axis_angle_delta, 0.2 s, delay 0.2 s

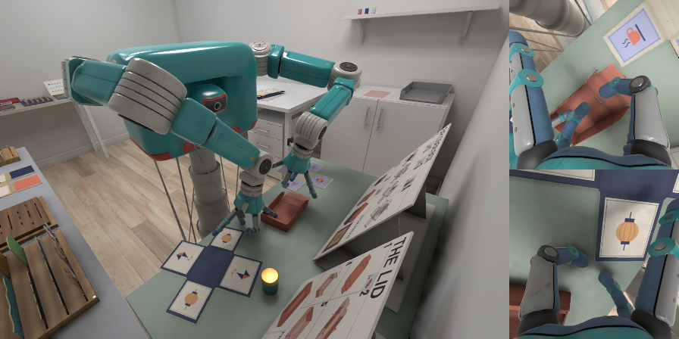R 351 -71 11, -4 -21 -98, -98 18 0, 22, tips 0 -18 111, 96 0 109, 0 17 111, -103 0 101. L 335 130 64, -27 -9 -96, -27 96 -2, 22, tips 0 18 111, 93 0 111, 0 -17 111, -93 0 112. Base. Camera 760 -350 508, -67 53 -52, 65 76 -5

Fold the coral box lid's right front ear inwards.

right position: -0.1 -0.2 -0.7; rotation: -0.98 0.21 -0.04 3.3; thumb: 0.0 0.0 0.0; index: 0.1 0.0 -0.1; middle: 0.0 0.0 0.0; ring: 1.5 0.0 1.4
left position: -2.4 -0.8 -3.1; rotation: 0.66 0.35 -0.66 1.5; gripper: 2.2; thumb: 0.0 0.0 0.0; index: 0.3 0.0 -0.4; middle: 0.0 0.0 0.0; ring: -0.4 0.0 -0.4
base: 0.0 0.0 0.0
